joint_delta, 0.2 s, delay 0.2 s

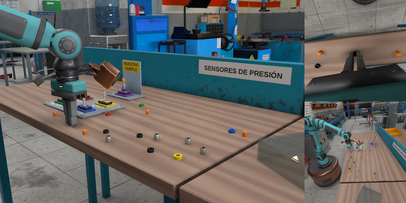R joints -4 2 111 0 67 -24, 652 44 16, 0 0 -100, -47 88 0, 10. Camera 543 -873 296, 36 90 -25, 92 -38 -2

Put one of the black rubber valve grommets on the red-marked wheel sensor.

R498497489500515502499
